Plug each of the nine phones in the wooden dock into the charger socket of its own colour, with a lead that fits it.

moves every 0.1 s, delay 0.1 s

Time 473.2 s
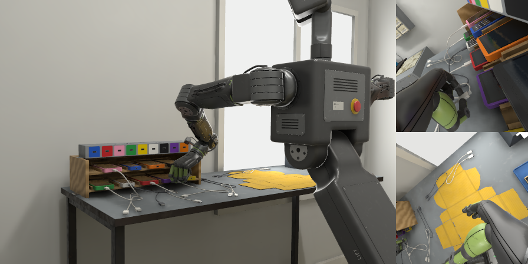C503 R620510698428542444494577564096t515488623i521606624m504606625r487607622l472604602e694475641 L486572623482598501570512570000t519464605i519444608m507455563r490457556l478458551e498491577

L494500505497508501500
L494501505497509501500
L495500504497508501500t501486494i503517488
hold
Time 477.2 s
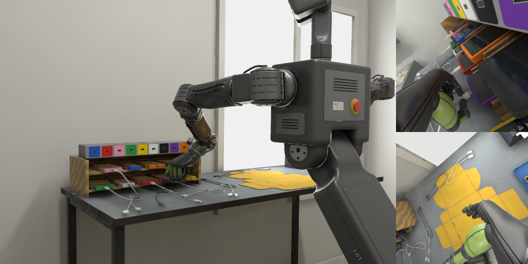C503 R620510698428542444495577564096t515488623i521606624m504606625r487607622l472604602e694475641 L483572626484599501584513553000t519465606i519444608m507455563r490457556l478458551e497490575

L499499501500497500500
L499499501501497500500
L498499501503497501500
L498498501506498504500
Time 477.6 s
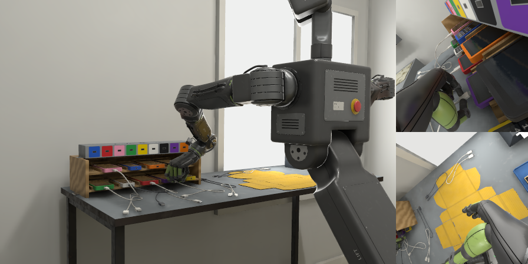C503 R620510698428542444494577564096t515488623i521606624m504606625r487607622l472604602e694475641 L482572627484599501582513556000t519465606i519444608m507455563r490457556l478458551e498491576

L498498501508498506500
L498498501509498506500
L498498501509499506500
L498498501506499504500
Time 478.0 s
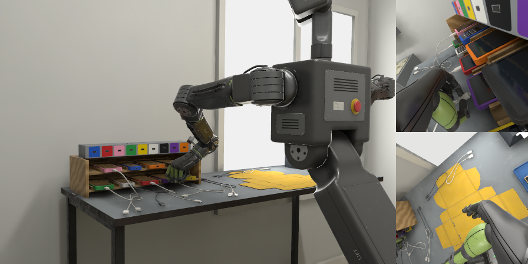C503 R620510698428542444494577564096t515488623i521606624m504606625r487607622l472604602e694475641 L482572627476596511579513560000t518465606i519444608m507455563r490457556l478458551e497491575

hold
hold
hold
hold
hold
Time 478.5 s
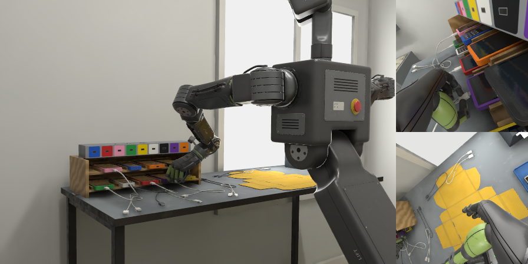C503 R620510698428542444495577564096t515488623i521606624m504606625r487607622l472604602e694475641 L482572627474595514578512561000t518465606i519444608m507455563r490457556l478458551e496491575

L497496501498504499500
L496495501496507497500t502482492i505519484
L497495501497503496500t502481491i505520483
L497497502500498497500
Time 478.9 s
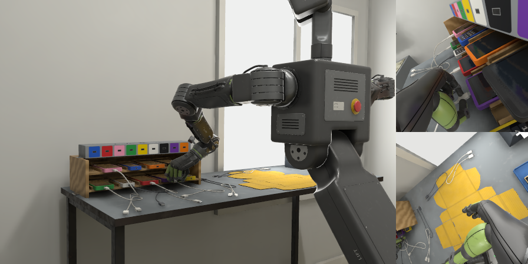C503 R620510698428542444494577564096t515488623i521606624m504606625r487607622l472604602e694475641 L482572627477597512582512556000t518465606i519444608m507455563r490457556l478458551e496490574

L497498503502496498500
L497497504502496498500
L497497504502496498500
L497497503501496499500
